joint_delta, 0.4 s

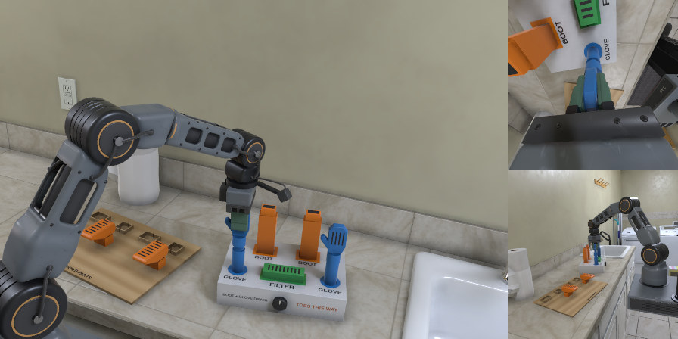R joints 27 25 89 0 65 51, 495 -221 198, 0 -1 -100, -98 -22 0, 15. Torso joints 574. Base. Camera -450 -578 809, 85 30 -42, 36 -93 6

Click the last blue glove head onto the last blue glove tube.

R500505507500488500491 B500500500
